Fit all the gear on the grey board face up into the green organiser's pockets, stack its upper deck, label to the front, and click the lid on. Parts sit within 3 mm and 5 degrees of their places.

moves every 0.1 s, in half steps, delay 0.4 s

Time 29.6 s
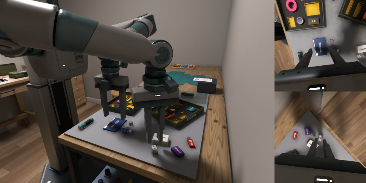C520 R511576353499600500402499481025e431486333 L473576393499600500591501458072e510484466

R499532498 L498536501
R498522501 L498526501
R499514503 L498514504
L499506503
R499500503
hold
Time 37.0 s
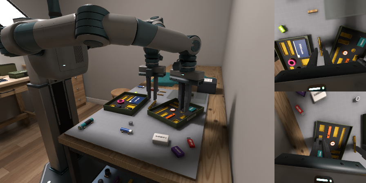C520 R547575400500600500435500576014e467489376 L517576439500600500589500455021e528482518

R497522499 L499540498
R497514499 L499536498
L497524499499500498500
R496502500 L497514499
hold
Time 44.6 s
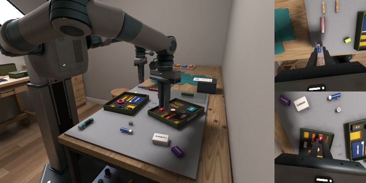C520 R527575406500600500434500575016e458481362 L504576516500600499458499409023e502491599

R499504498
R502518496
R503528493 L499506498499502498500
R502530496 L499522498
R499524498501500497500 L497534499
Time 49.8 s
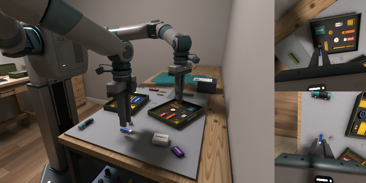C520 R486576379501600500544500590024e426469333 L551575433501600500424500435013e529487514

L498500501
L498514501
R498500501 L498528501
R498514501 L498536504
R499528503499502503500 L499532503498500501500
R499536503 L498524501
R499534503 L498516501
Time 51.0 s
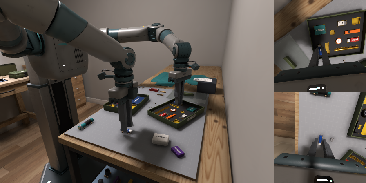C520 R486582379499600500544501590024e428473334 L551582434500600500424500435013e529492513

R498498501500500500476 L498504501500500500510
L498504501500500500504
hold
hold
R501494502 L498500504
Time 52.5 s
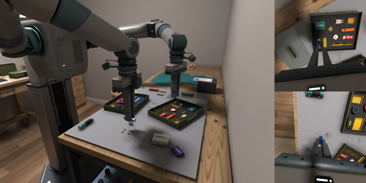C520 R492573384500600500549500587013e430468336 L545573438500600500432500427019e529486518

R599498583501518497500 L401498583499468503500e492488568
R599498583501516497500 L401498583499468503500e491494566
R599500583501516497500 L401498583501468502500e491498562
R598500581501516497500 L401500583501468502500e491504562
R593504577499516498500 L406504580501468502500e490504553
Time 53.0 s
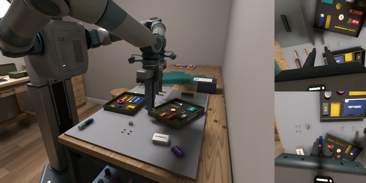C520 R514572402499600499561501579013e449469355 L525573456501600500452500412038e528481536

R586508572499516498500 L412508574501468502500
R568512559500516496500 L429512560501468502500
R551514542500514496500 L446514542501472502500
R529510520500510496500 L467510522501482502500
hold
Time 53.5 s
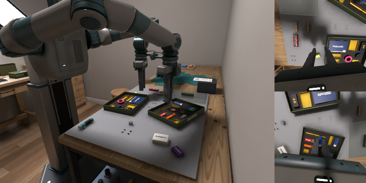C520 R536572421498600500570501571013e465477378 L503574474501600499476499403038e526480551

L494500501501498502500
R496498498500500500500
hold
hold
hold
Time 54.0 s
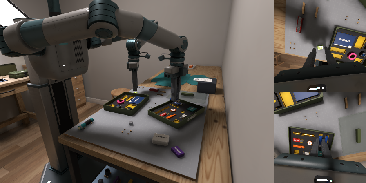C520 R545575429500600500576500565013e472483391 L494576482500600499491499400038e525482556

hold
R496496498
R495496496
hold
hold
hold
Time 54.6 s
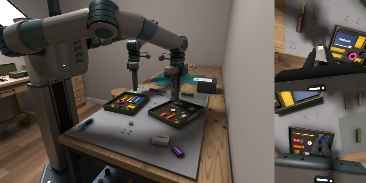C520 R545575429500600500576500565013e472483391 L494576482500600500491500400038e525482556

R498512501
R500528500 L499500498
R498536501 L499514498502500499500
R498532501 L499528498
R498522501 L499534498
R497514499 L497532499
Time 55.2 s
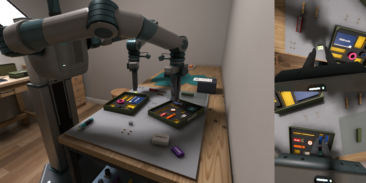C520 R545575428500600500576500565013e471483391 L494576482500600500491500400038e525482556

L497522499e503512493
L497514499
hold
hold
L497498499
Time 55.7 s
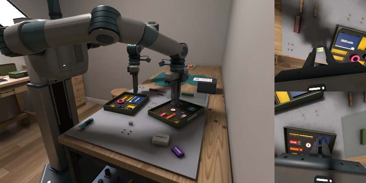C520 R545582429500600500576500565013e472488392 L495582481500600500491500400038e526486554

R496500498500502500510 L497498499500500500462
R496500498500502500504
hold
hold
R498488501 L497486499
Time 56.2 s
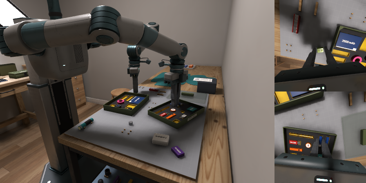C520 R545583429500600500576500565013e472488392 L494584481500600500491500400038e526487554

R498466501 L497464499
R497448495500494500500 L500446493499504498500
R492446484500484500500 L505440481502510499500
R487460463500474500500 L516448457502516499500
R483480438500466500500 L528464430500520500500e507472442
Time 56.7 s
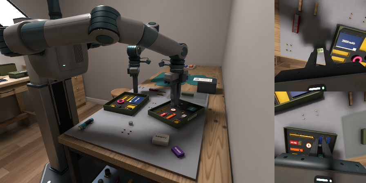C520 R545582428500600500577500564017e472488392 L494584481500600500491500400027e526487554

R481492418500460500531 L539480406500524500500e511480421
R478498406500458500500 L547490392500526500500
R477498400500458500500 L552496385500526500500
R475498396500458500500 L552498382499526498500
R473498397500458500500 L552498382499526498500
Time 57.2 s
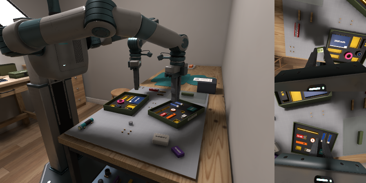C520 R544573423500600500567500574017e470482386 L498573475500600501483501401027e526479549

R473498397500458500500 L552498382499524498500e500510400
R475498396500460500500 L552498382497524499500e496512400
R475498396500460500500 L552500382496526498500
R476498398500460500500 L552500382498526497500
R476498398500458500500 L552500382498526497500
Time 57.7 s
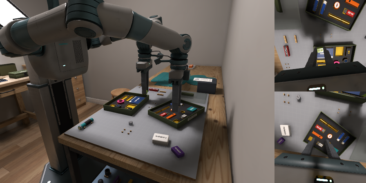C520 R539573400500600500538500592048e463482369 L510572449499600502463501407027e528479527

R476498398500458500500 L552500382499526498500
R476498398498458501500 L553500384499526498500
R475500401498460501500 L553502386499526498500
R476504407500460500500 L551506392498524497500
R479510419500460500500 L543512409498524497500
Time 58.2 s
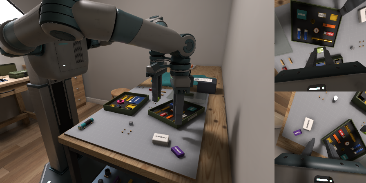C520 R535573379500600500510500599048e454484355 L521572425499600501447501415027e526483504

R483512438500460500500e490518487 L532514429498524497500
R489512462498468501500 L522514456498518497500
R495506484 L512508481498510497500
hold
hold
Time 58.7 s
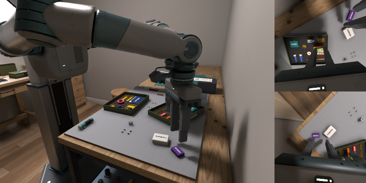C520 R530575354500600500474500597048e446487346 L534573397499600501429500429027e518490479

hold
hold
hold
hold
R499496505 L500498504
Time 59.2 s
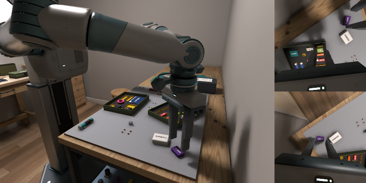C520 R529576349500600500461500592048e446488345 L537575391500600500424501435027e515493472

R500496507
hold
hold
hold
L498512504
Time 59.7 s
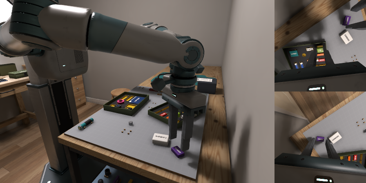C520 R529576349500600500461500592048e446488345 L537575391501600501424501435027e515493472

R498500501 L499524505498502501500
R498514501 L499532505
R498528501 L500528504
R497536502 L499522503
R498532501501500497500 L498514501
R498522501
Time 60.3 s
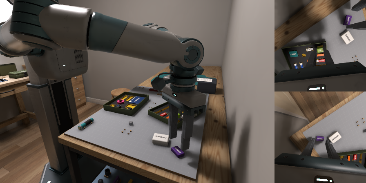C520 R529576349500600500461500592048e446488345 L537577391500600500424500435027e515495472

R498512501
R499504503 L498498504
hold
hold
R497496502500500500460 L499498503500500500510
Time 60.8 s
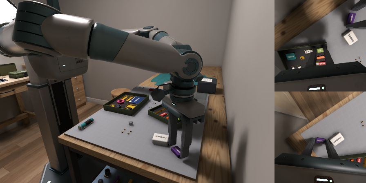C520 R529583349500600500461500592048e446493345 L538582391500600500423500436027e515498472

R497496502500500500460 L499498503500500500504
R498496501500500500460
R499498503500500500490
R499494503498500501490 L497494502
R498474504498500501490 L497476502
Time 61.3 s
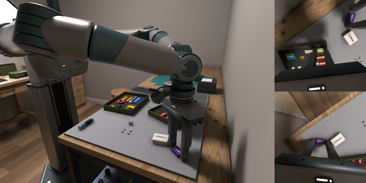C520 R529584349501600500461500592048e446493345 L538582391500600500423500436027e515498472

R498452504 L499454505
R492440510500490500500 L499448517500498500500
R484442519500478500500 L496456535500494500500e515466528
R476454533500464500500 L493474562500492500500e530474557
R465470547501458502500 L492486587500490500500e539476579
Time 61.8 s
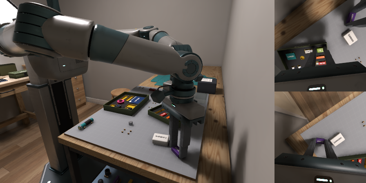C520 R529583349500600500461500592037e446492345 L537581391500600500423500436031e515497472

R458484558501456502500 L488496608501490502500e542482601
R452494564501454502500 L488498619499490503500
R450496568500454500500 L486498628501490502500
R450496568500454500500 L486498628501490502500
R448498569501454502500 L486498628501490502500
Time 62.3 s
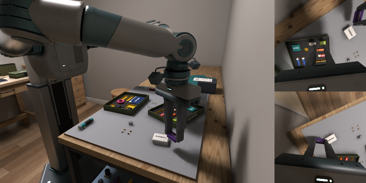C520 R526573352501600500447501585037e442485342 L537573398501600500426501433031e520490483

R450500568501454502500e492492495 L486498628501490502500
R449500566501456502500e493490497 L486498628501488502500
R449498566501456502500 L486500628501488502500
R449498566501454502500 L486500628501490502500e498494616
R450498568501454502500 L486498628501490502500e491492613
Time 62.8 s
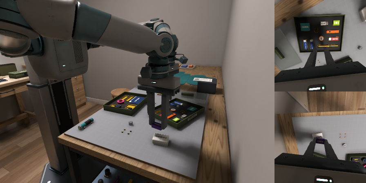C520 R514572368501600499418501557037e437482338 L533573428500600500432500427031e528485511

R449498566501454502500 L487498625501490502500
R449498566500454500500 L485500626501490502500
R449498566502454499500 L485500626503490501500
R449498566501454502500 L485500626503490501500
R449498566501456502500 L487504618503490501500
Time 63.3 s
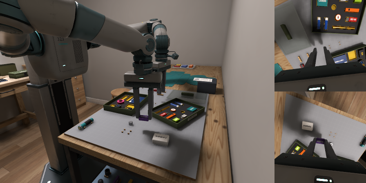C520 R503572383500600500403500525037e435479337 L530573457500600499438500421031e528483539

R449500566501456502500e515494514 L488506608501490502500e462510603
R449500566500454500500 L490512588500490500500
R448498564500454500500 L490514565500490500500
R448498564500454500500 L494510536
R449498563501454502500
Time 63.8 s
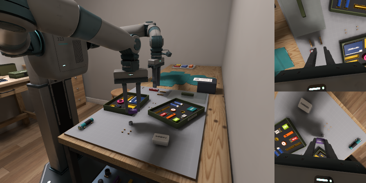C520 R491572398500600500401500488037e436478338 L527574485500600500445500417031e521484567

R449500563501454502500
R449500563501456502500e530496531 L497498499
R448500564501456502500
R448500564500454500500
R449502563500454500500
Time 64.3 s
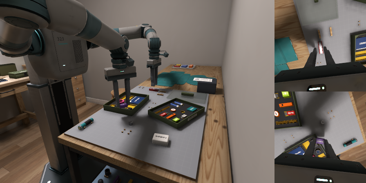C520 R481572412501600499410500457037e441477343 L526576498500600499450499414031e515487580

R455508557502454499500 L497498499
R464512545501456502500
R470516532501460502500
R481510519501474502500
hold
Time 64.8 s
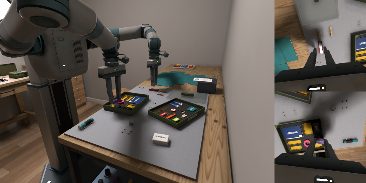C520 R469572428500600499434500425037e449476351 L526576499500600499450499414031e515487580

R497500502
hold
hold
hold
hold
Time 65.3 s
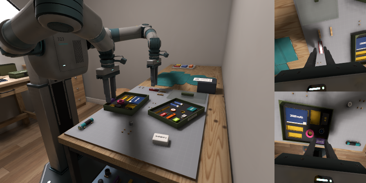C520 R463575435500600500455500411037e453479356 L526576499500600499450499414031e515487580

R496498498 L496498498
R495500496
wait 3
R497512499499500498500e504504502
R498526501e509516506 L497500499
R498534501e508524502 L496512498502500499500
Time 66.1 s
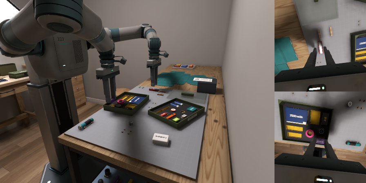C520 R463575435500600500455500411037e453479355 L526576498500600499450499414031e515487580

R500532500e506526499 L496526498
R499524498 L496534498
R497514499 L496532498
L497522499
R497504499 L497512499
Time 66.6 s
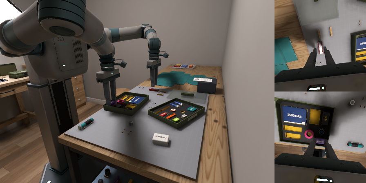C520 R463580435500600500455500411037e454481356 L525578498500600500450500414031e515487580

hold
hold
L497498499
R497500499500498500510 L497498499500500500469
R497500499500498500504
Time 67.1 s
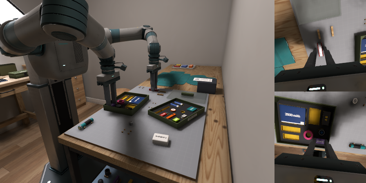C520 R463582435500600500455500411037e455484357 L525584498500600500450500414031e517490578

hold
hold
R497486499 L497486499
R497464499 L497464499
R500448496 L495444496502494499500
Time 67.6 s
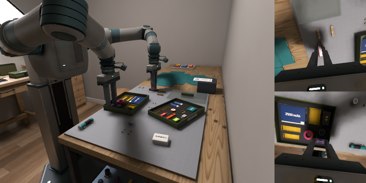C520 R463582435500600500456500410042e455484356 L525584498500600500450500414019e516490578

R503450489 L490438495502484499500e498472497
R510464478500498500500 L480448486500472500500e502470487
R520482464500496500500 L469464479500462500500e506476480
R529492452500494500486 L459478471500458500500e512486474
R533498443500494500500 L452490466500456500500e517494462
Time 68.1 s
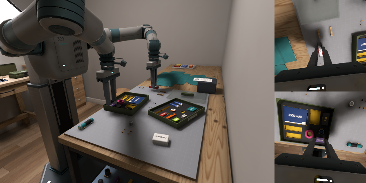C520 R463578435500600500456500410041e454481356 L525579498500600500451500413019e516488579

R535498439500494500500 L448496464500456500500e518496461
R537498438500494500500 L448498464500456500500e519496458
R537498438499494498500 L448496464500456500500e519494458
R537498438499494498500 L448498464500456500500e520494455
R536498436 L448498464500456500500e519496451
